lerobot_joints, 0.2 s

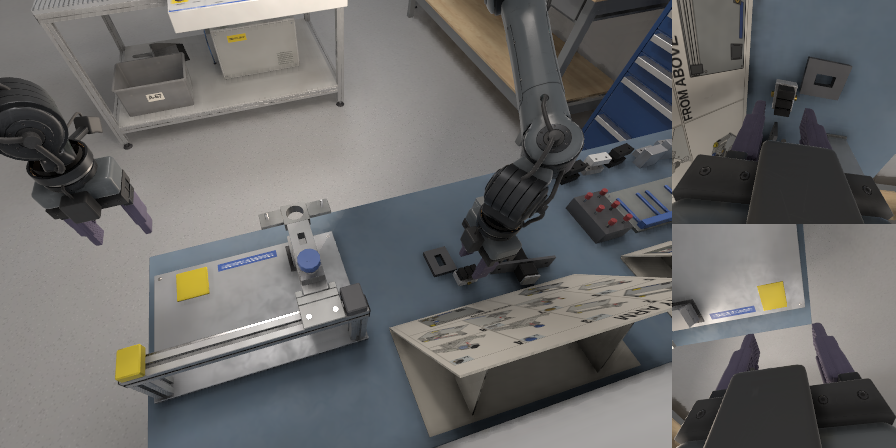R joints -19 47 -10 120 -83 -51 112, 226 -319 1046, 0 0 -100, 0 -100 0, 63. L joints 4 23 -22 71 -44 -57 -28, 369 268 880, 0 1 -100, -100 0 0, 42. Torso joints 737. Base. Camera 625 -77 1500, -56 15 -82, 28 96 -2
{"right_j1.pos": -19.4, "right_j2.pos": 46.7, "right_j3.pos": -10.0, "right_j4.pos": 119.6, "right_j5.pos": -83.2, "right_j6.pos": -51.3, "right_j7.pos": 112.3, "right_grip.pos": 68, "left_j1.pos": 3.9, "left_j2.pos": 22.7, "left_j3.pos": -22.1, "left_j4.pos": 70.6, "left_j5.pos": -44.5, "left_j6.pos": -57.5, "left_j7.pos": -28.0, "left_grip.pos": 45, "t1.pos": 737.4, "forward.pos": 0.0, "left.pos": 0.0, "turn_left.pos": 0.0}

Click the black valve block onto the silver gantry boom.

{"right_j1.pos": -19.4, "right_j2.pos": 46.8, "right_j3.pos": -9.9, "right_j4.pos": 119.6, "right_j5.pos": -83.2, "right_j6.pos": -51.3, "right_j7.pos": 112.3, "right_grip.pos": 68, "left_j1.pos": 4.7, "left_j2.pos": 22.5, "left_j3.pos": -23.8, "left_j4.pos": 68.1, "left_j5.pos": -42.1, "left_j6.pos": -55.7, "left_j7.pos": -29.5, "left_grip.pos": 45, "t1.pos": 737.3, "forward.pos": -0.1, "left.pos": -0.1, "turn_left.pos": 0.0}
